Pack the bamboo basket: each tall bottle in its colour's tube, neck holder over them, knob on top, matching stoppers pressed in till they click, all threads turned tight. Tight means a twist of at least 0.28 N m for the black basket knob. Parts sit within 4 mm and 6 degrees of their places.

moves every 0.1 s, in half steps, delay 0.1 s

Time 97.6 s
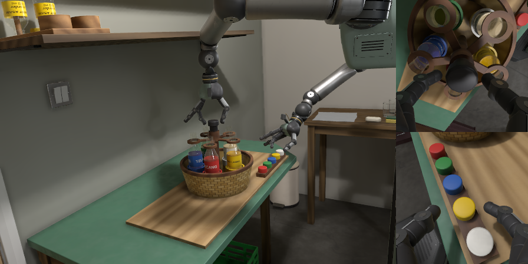C515 R584620600436559451440500580057t500462645i523603629m500537647r477602629e694534639 L508568546499600500600501490052t500536645i523399631m500466647r477397629e527473480

hold
hold
L503500498t500498500i500498498m500502499
Lt500495500m500506499
Lt500492500m500509500
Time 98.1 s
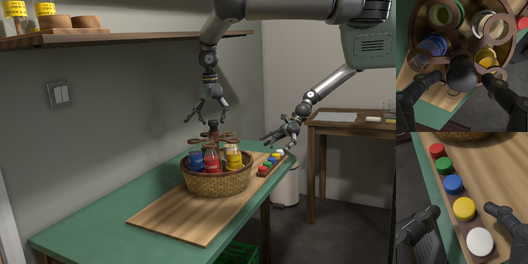C515 R584620600436559451440500580057t500462645i523603629m500537647r477602629e694534639 L508568547499600499600501492051t500535645i523399631m500466647r477397629e527473480

Lt500489500m500511500
Lt500497499i500498498m500504499
Lt500488496i500500499m500519493r500502502
Lt500477491i500502502m500537483r500505504
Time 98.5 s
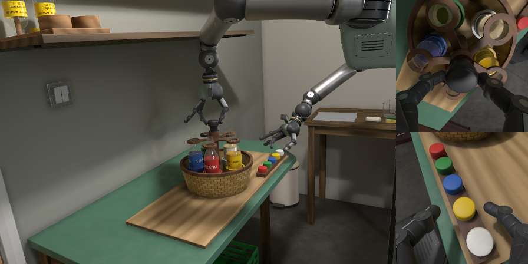C515 R584620600436559451440500580057t500462645i523603629m500537647r477602629e694534639 L508568547499600499600501492038t500529645i523400631m500473647r477397629e527473480

Lt500469487i500505504m500545475r500508506
Li500505504m500544476r500506505
Lt500468486i500506504m500546475r500506505
L502498496500504500500i500505503r500507505
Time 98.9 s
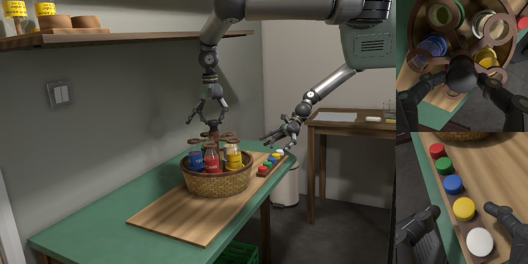C515 R584620600436559451440500580057t500462645i523603629m500537647r477602629e694534639 L508569547499600499600501492034t500527644i523405636m500475646r477404635e527473480

L502498496500524500500i500504503e502488508
L502498496500548500500i500506504r500504503
L503498498500576500500r500505503
L503498498502598499500i500502501r500504502
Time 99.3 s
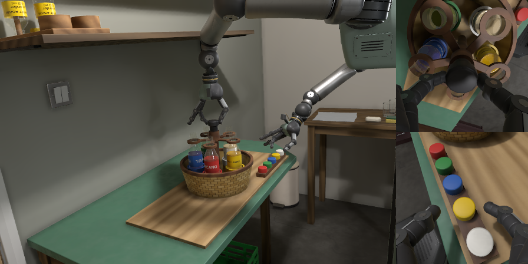C515 R584620600436559451440500580057t500462645i523603629m500537647r477602629e694534639 L508569547499600499597501474034t500526644i523411640m500474646r477411640e527471480

L502498496502608499500i500501500r500501501e504476507
L502498496500610500500i500501500r500502501
L503498498498610501500i500503501
L503498498500610500500i500504502r500501500e507474517
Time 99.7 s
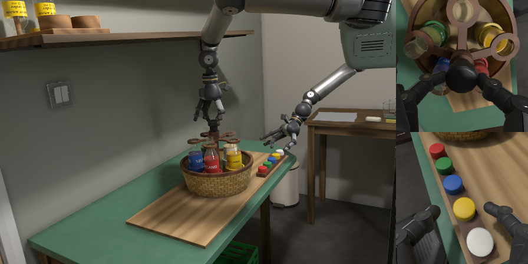C515 R584620600436559451440500580057t500462645i523603629m500537647r477602629e694534639 L508569546499600500552500415034t500526644i523415642m500474646r477413642e528467482

L504498495500610500500i500505502r500501500
L504498495500610500500i500505502r500502501
L504498495500610500500r500504502e504490511
L504498495500610500500e502496508
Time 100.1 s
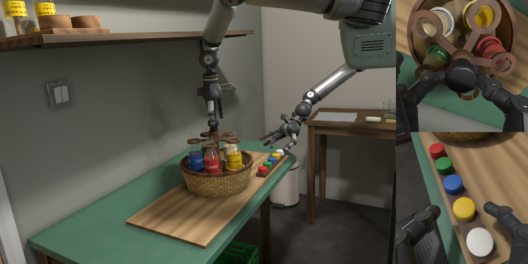C515 R584620600436559451440500580057t500462645i523603629m500537647r477602629e694534639 L508569546499600500473499404034t500526644i523420644m500474646r477416643e529461484

L502498496500610500500e500502504
L502498496500608500500r500502501e500506507
L502498496500610500500e500502504
L502498496500608500500e499506503
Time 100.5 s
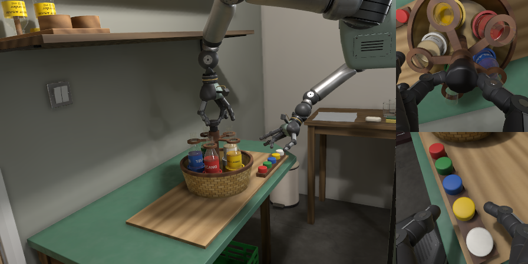C515 R584620600436559451440500580057t500462645i523603629m500537647r477602629e694534639 L508569546499600500411499454034t500527644i523422645m500474646r477420644e529461484

L502498496500608500500e499504503
L502498496501608502500e499504503
L502498496501608502500
L502498496500610500500e501500506
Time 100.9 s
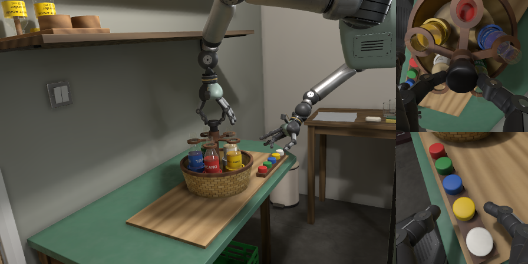C515 R584620600436559451440500580057t500462645i523603629m500537647r477602629e694534639 L508569546499600500405499533034t500527644i523422645m500475646r477420645e529461484

L502498496500610500500e498508501
L502498496501610502500e499504503
L502498496501608502500e499504503
L503498498500608500500e500504504
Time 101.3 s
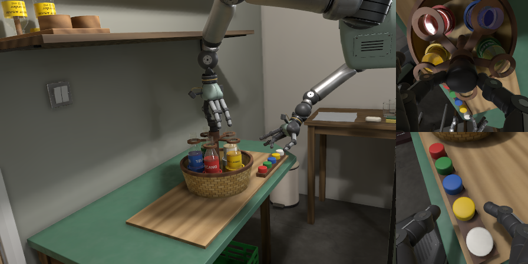C515 R584620600436559451440500580057t500462645i523603629m500537647r477602629e694534639 L507569546499600500460500592034t500527644i523422645m500475646r477420645e529460484

L503498498500608500500e499504503
L503498498501608502500e498506501
L502498496501608502500
L502498496500610500500e505488509
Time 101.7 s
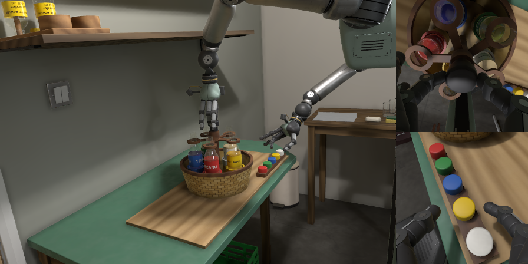C515 R584620600436559451440500580057t500462645i523603629m500537647r477602629e694534639 L508569547499600499539501592034t500526644i523422645m500474646r477420645e529461485

L503498498500610500500
L503498498500606500500
L503498498502590499500
L502498496502564499500
